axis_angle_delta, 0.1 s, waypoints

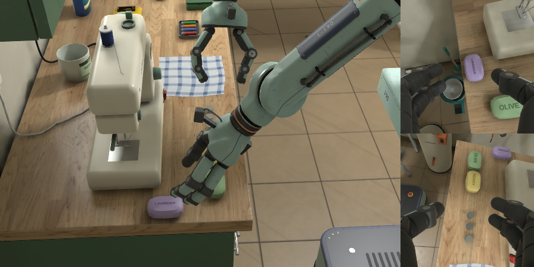R 637 -132 156, 8 61 -79, 99 4 12, 74, tips 0 -49 177, 15 47 178, -15 47 178. L 729 178 128, 61 -1 -79, -10 -99 -7, 75, tips 0 50 176, 15 -47 178, -15 -47 178. Camera 703 876 891, 0 -73 -68, -100 3 -3

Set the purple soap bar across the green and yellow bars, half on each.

right position: -0.1 0.0 0.1; rotation: -0.16 0.76 0.64 0.4; gripper: 7.4; thumb: 0.0 0.0 0.0; index: 0.0 0.0 0.0; middle: 0.0 0.1 0.0
left position: 1.8 -1.4 -2.1; rotation: 0.69 0.02 0.73 3.3; gripper: 7.5; thumb: 0.0 0.0 0.0; index: 0.0 0.0 0.0; middle: 0.0 0.0 0.0
